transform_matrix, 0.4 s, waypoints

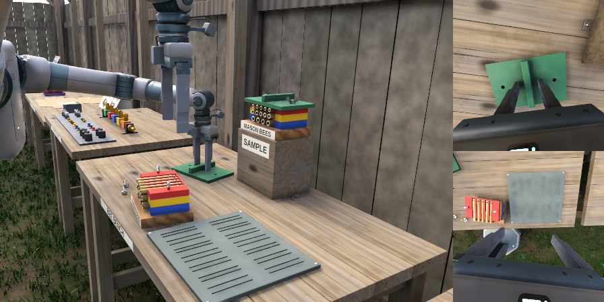R 482 -362 321, 0 0 -100, 0 -100 0, 128. L 719 194 19, 0 0 -100, 44 -90 0, 50. Base. Camera 289 -1192 495, 34 90 -28, 94 -35 2
right matrix: 1.000 0.001 -0.002 0.482 0.001 -1.000 0.002 -0.362 -0.002 -0.002 -1.000 0.321; gripper: 0.128
left matrix: 0.899 0.438 0.000 0.719 0.438 -0.899 0.001 0.194 0.001 -0.001 -1.000 0.019; gripper: 0.050
base: 0.000 0.000 0.000

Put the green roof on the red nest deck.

right matrix: 1.000 0.001 -0.002 0.482 0.001 -1.000 0.003 -0.362 -0.002 -0.003 -1.000 0.321
left matrix: 0.899 0.439 0.002 0.718 0.439 -0.899 0.001 0.193 0.002 0.000 -1.000 0.018; gripper: 0.010
